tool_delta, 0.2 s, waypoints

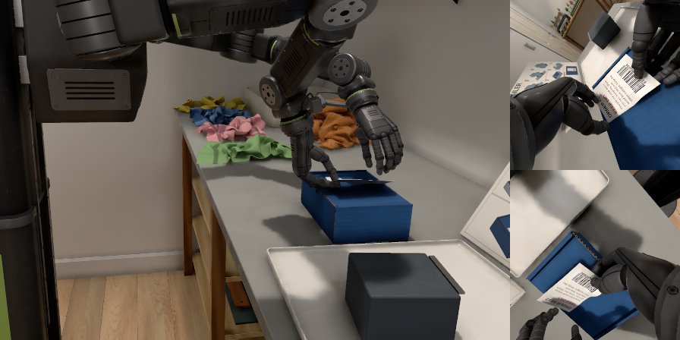R 164 294 952, 85 50 14, -46 86 -23, 0, tips 9 43 101, 20 49 106, 8 51 108, -10 53 103, -23 58 92. L 246 277 987, 20 98 4, -27 2 96, 36, tips 13 -15 105, 17 -63 105, 3 -64 105, -11 -64 102, -23 -66 92. Base. Camera 390, 1 28 96, 100 -3 0

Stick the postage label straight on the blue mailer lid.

R499500499500499499501t501504498i500498499m499497499r500500500l500500500 L504479512500499500500t499500500m500500500r500500500l500500500 B500500500
